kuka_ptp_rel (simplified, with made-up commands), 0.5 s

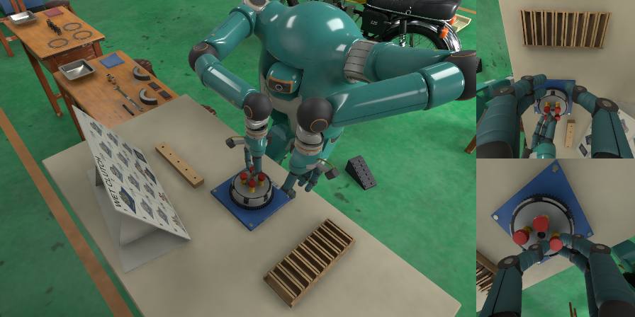R joints 102 7 -69 74 83 -94 -154, 402 160 104, 0 -1 -100, -49 -87 1, 11, tips 0 -16 145, 12 14 146, -12 11 146. L joints 137 89 -123 110 -68 77 36, 427 348 204, -1 1 -100, 100 -1 -1, 27, tips 0 23 145, 12 -22 146, -12 -22 146. Torso joints 460. Base. Camera 882 630 848, -46 -52 -72, -76 65 1

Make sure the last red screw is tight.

R: PTP_REL {A1 0.12, A2 0.13, A3 -0.41, A4 -0.31, A5 0.48, A6 0.39, A7 14.11}
R: GRIP(0.0)
R: SET_thumb({thumb_x 0.0, thumb_y 5.1, thumb_z -1.9})
R: SET_index({index_x 0.0, index_y -5.0, index_z -2.1})
R: SET_middle({middle_x 0.0, middle_y -2.0, middle_z -0.8})
L: PTP_REL {A1 -0.13, A2 -0.13, A3 -0.04, A4 -0.05, A5 0.02, A6 -0.10, A7 0.00}
L: GRIP(27.6)
